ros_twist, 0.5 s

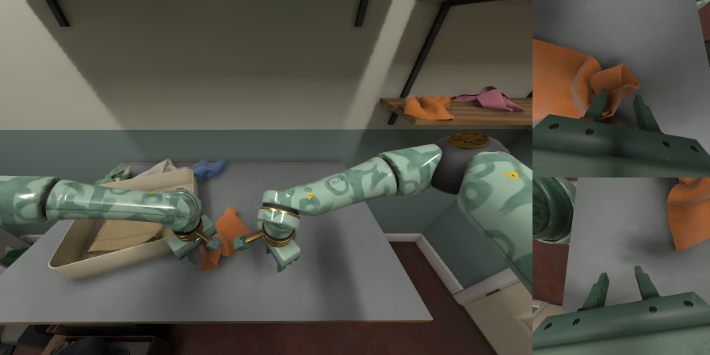R 381 -23 81, 3 2 -100, 84 54 4, 46. L 417 194 37, 1 -1 -100, -72 69 -1, 46. Base. Head 0 40. Camera 154 0 556, 77 0 -64, 0 -100 0

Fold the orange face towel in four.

right_twist: {linear: {x: 0.060, y: 0.022, z: 0.011}, angular: {x: 0.00, y: -0.01, z: 0.40}}
right_gripper: {position: 0.046}
left_twist: {linear: {x: -0.005, y: 0.006, z: 0.065}, angular: {x: 0.00, y: 0.03, z: -0.01}}
left_gripper: {position: 0.046}
cmd_vel: {linear: {x: 0.000, y: 0.000}, angular: {z: 0.000}}
head: {pan: 0.00, tilt: 0.00}
